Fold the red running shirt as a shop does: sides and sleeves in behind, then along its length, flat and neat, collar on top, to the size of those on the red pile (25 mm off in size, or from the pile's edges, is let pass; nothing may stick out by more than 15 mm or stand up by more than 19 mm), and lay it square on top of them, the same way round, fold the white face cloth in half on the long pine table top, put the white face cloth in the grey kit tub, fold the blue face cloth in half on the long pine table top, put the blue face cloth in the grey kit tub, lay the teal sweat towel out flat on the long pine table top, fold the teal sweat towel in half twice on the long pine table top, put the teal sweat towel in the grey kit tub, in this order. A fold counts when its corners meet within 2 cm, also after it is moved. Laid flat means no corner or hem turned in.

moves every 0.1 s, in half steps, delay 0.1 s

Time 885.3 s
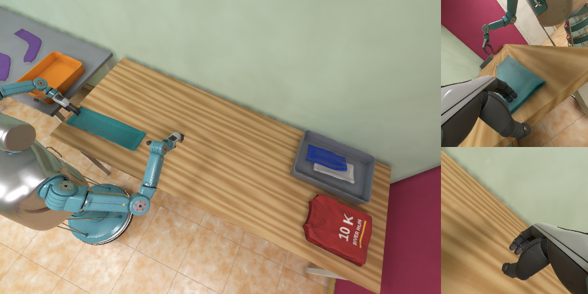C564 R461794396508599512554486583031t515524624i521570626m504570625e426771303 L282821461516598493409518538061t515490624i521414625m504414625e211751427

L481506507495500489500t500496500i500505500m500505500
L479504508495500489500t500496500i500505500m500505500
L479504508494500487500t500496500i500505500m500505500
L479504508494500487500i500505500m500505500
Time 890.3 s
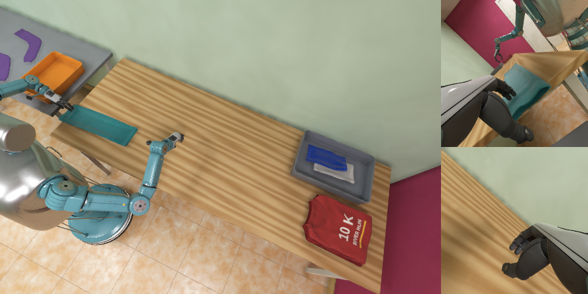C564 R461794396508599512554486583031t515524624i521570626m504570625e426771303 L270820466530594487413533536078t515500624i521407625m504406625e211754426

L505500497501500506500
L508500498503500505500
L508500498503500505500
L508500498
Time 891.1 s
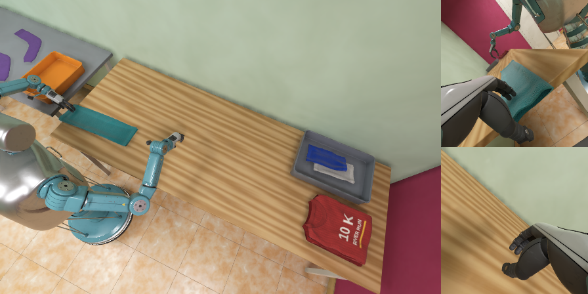C564 R461794396508599512554486583031t515524624i521570626m504570625e426771303 L273820465523597490410525537078t515500624i521407625m504406625e210751427

L507500496
L506500499502500503500
L504500500
L503500498
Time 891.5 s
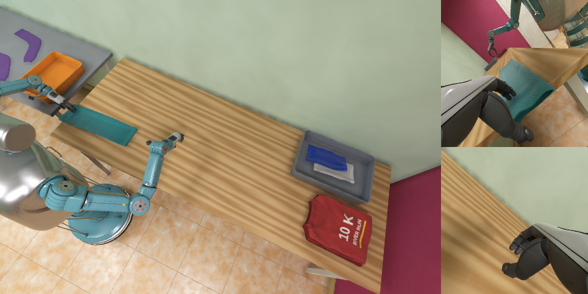C564 R461794396508599512554486583031t515524624i521570626m504570625e426771303 L274820465521597491410523537078t515500624i521407625m504406625e210750427

L502500499
hold
hold
L507502500501500502500t500501500i500499500
L513504502502500503500t500505500i500495500m501495500
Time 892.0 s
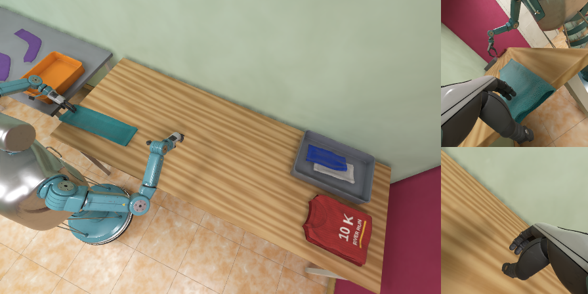C564 R461794396508599512554486583031t515524624i521570626m504570625e426771303 L274820464521597491410523537078t515500624i521407625m504406625e210750427

L510506501499500498500
L502508499497500490500
L497508499493500485500m500499500
L497508499491500482500
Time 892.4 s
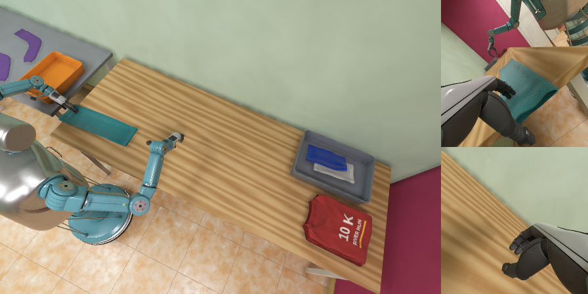C564 R461794396508599512554486583031t515524624i521570626m504570625e426771303 L276821465521597491410523537087t515504624i521402625m504402625e211753427

L502508499492500484500
L506508499493500485500
L511508495494500487500e509518499
L514506492497500490500e505516497
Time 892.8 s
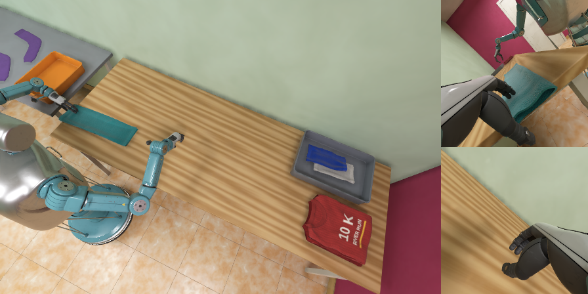C564 R461794396508599512554486583031t515524624i521570626m504570625e426771303 L276822464533593486414536536088t515505624i521402625m504401625e212760425

L518504491499500494500e503510498
L519502489
L520500490499500498500
L518500491
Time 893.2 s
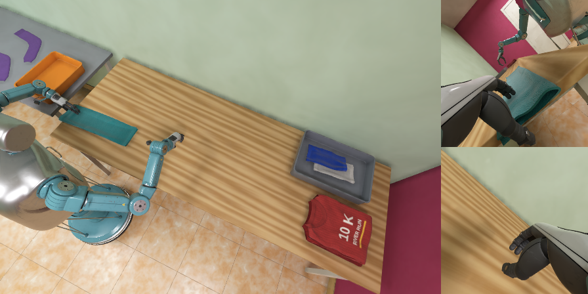C564 R461794396508599512554486583031t515524624i521570626m504570625e426771303 L280823462539591484416542535088t515505624i521402625m504401625e213762425

L516500492500500500500
L514500492501500502500
L510500494
L505500497
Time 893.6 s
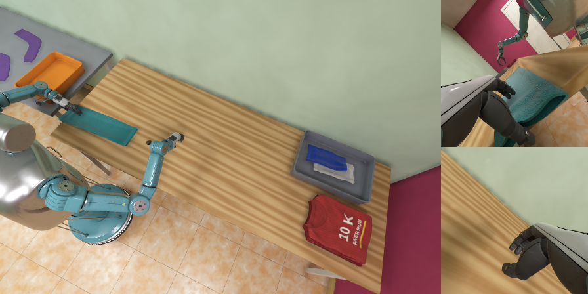C564 R461794396508599512554486583031t515524624i521570626m504570625e426771303 L284823461539591483416542535088t515505624i521402625m504401625e213762425

hold
L502500499
hold
hold
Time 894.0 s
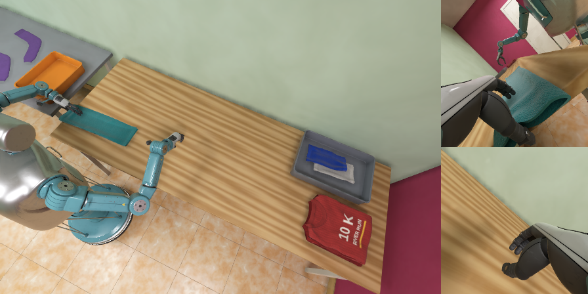C564 R461794396508599512554486583031t515524624i521570626m504570625e426771303 L285823460538591484416542535088t515505624i521402625m504401625e213762425

hold
L497498502t500494500i500507500m500506500
L495498503t500489500i500512500m500511500
L495498503499500498500t500488500i500513500m500512500
L495498503t500489500i500513500m500512500
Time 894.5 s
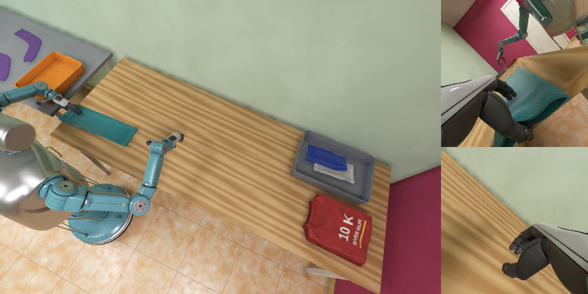C564 R461794396508599512554486583031t515524624i521570626m504570625e426771303 L284823460538591484416542535072t515497625i521411625m504409625e213762425

L495498503t500501500i500513500m500512500
L495496503i500510500m500512500
L494498501499500498500i500505500m500505500
L492498502i500503500m500505500
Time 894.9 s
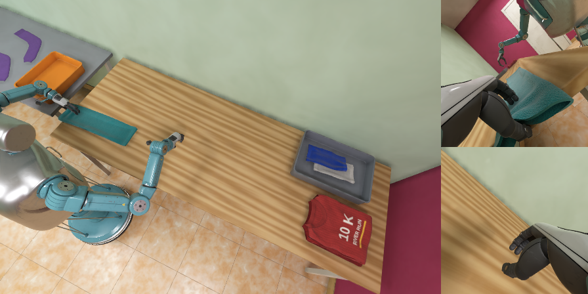C564 R461794396508599512554486583031t515524624i521570626m504570625e426771303 L283822461539590483417543535057t515496625i521425625m504423625e213762425

L494498501t500489500i500506499m500503499
L494498501t501477498i500512497m500506498
L494498501499500498500t502468495i500518495m500510497
L495498503t502473495i499517496m500512498
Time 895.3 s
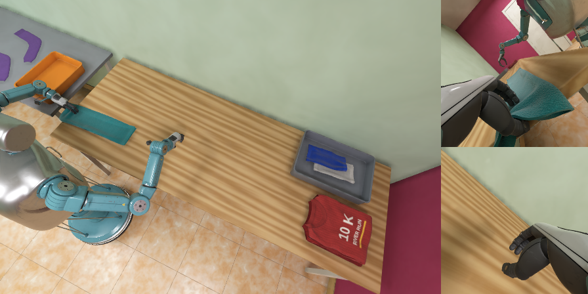C564 R461794396508599512554486583031t515524624i521570626m504570625e426771303 L282822461540590483417543534038t515484624i521433624m504428624e213762425

L497496502t501482496i499511498
L500494500501500497500t501488498i500505500m500506500
L500494500t500494499i500501501m500503501
L498494501499500498500t500499500i501498502
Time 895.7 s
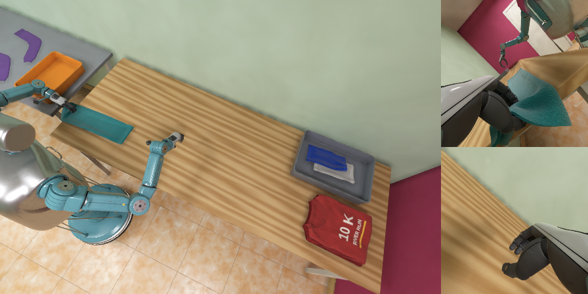C564 R461794396508599512554486583031t515524624i521570626m504570625e426771303 L280821462541590483417544534020t516476623i520444622m504437623e213761425

L497494499t500498500i500499502m500502501
L497494499i500501501
hold
L498500501i500501500m500502500
